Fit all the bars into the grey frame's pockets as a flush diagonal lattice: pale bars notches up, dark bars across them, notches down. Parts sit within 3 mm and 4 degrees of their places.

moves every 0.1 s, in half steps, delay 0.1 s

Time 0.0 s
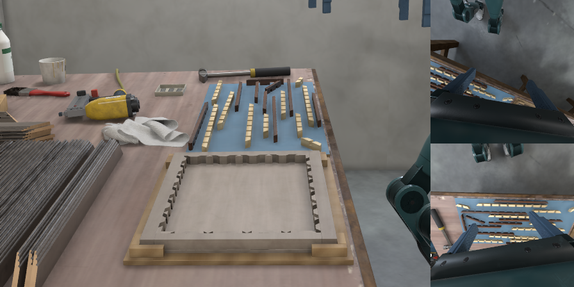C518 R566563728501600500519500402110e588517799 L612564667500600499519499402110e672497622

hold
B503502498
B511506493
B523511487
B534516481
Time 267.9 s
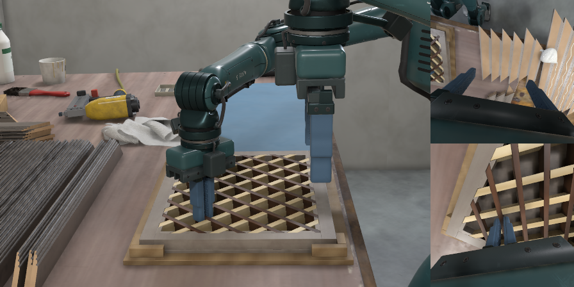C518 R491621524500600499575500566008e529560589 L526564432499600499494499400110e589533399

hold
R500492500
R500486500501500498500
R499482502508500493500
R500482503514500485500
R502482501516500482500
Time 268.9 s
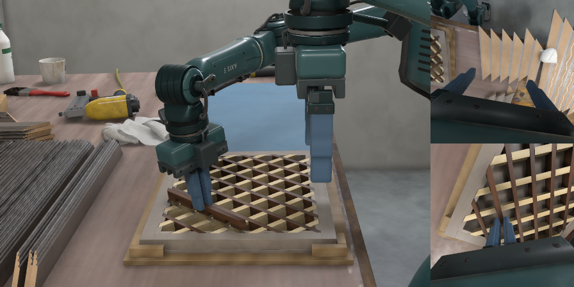C518 R491615525513598512574482565008e530556578 L526564432499600499494499400110e589533399

hold
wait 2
R498502499
R498508499502500501500
R498512499
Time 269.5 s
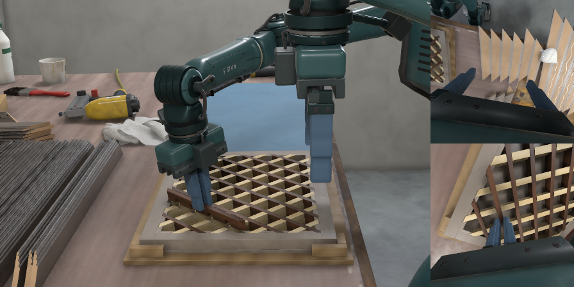C518 R491616525513598512574482565008e530556578 L526564432499600499494499400110e589533399

R498510499
R497506498499500502500
R494506495496500505500
R494508495495500506500
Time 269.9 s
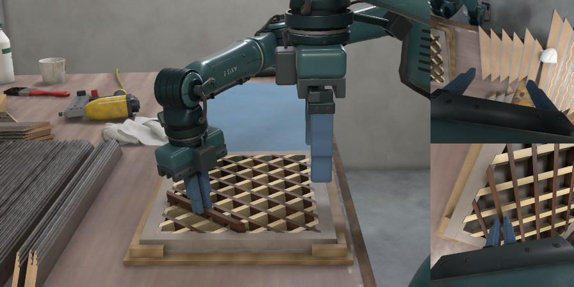C518 R491617524512599512574483565008e530556577 L526564432499600499494499400110e589533399

R496504499492500511500
R497506500488500513500
R499508502486500515500
R500508503488500513500
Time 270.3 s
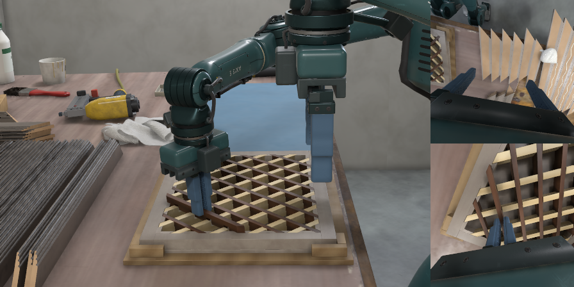C518 R491618524505600506575492566008e529557583 L526564432499600499494499400110e589533399

R500508503493500510500
R500510500
R500510500
R500510500
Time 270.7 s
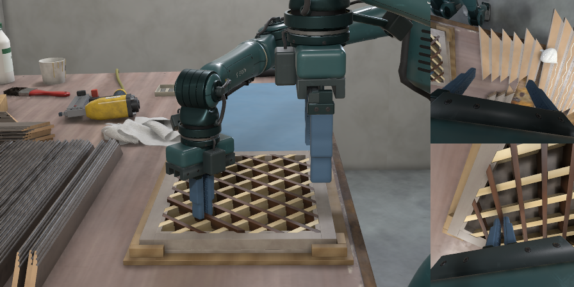C518 R491620525499600501575500566008e529559589 L526564432499600499494499400110e589533399

R500506500
hold
hold
R500500500500500500510
R500500500500500500506
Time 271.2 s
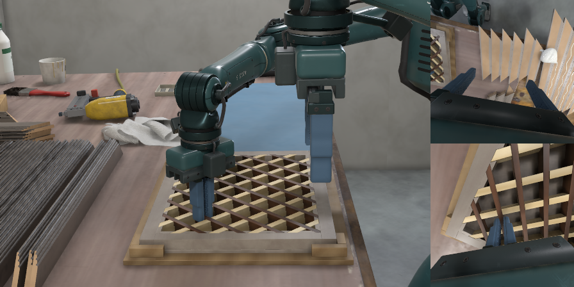C518 R491621525499600501575500566008e529559589 L526564432499600499494499400110e589533399

hold
hold
R500496500
R500488500
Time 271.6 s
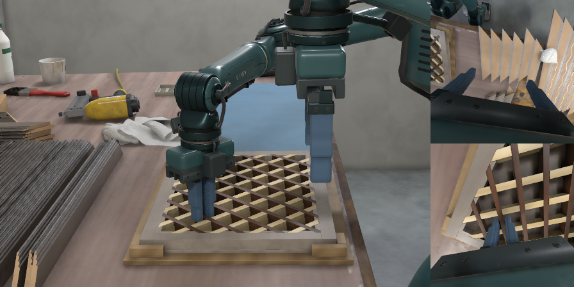C518 R491621525500600501575500566014e529559589 L526564432499600499494499400110e589533399

R500486500500500500493
hold
hold
hold
R500504500
